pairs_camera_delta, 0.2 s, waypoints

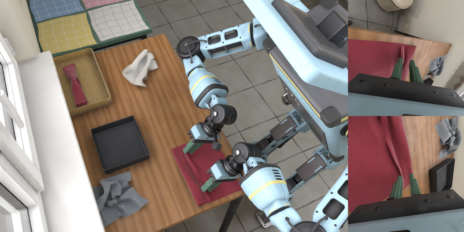R 57 129 1251, -55 64 54, -75 -8 -66, 19. L 118 254 1168, -55 64 54, -75 -8 -66, 19. Base. Camera 1148, 0 -56 -83

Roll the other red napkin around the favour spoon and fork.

R: position x=-5 y=-9 z=-3 rotation rx=+3.0 ry=+6.2 rz=-4.2 | L: position x=+0 y=+1 z=-12 rotation rx=+3.5 ry=+5.9 rz=-4.6 | base forward=+0 left=+0 turn_left=+0.0
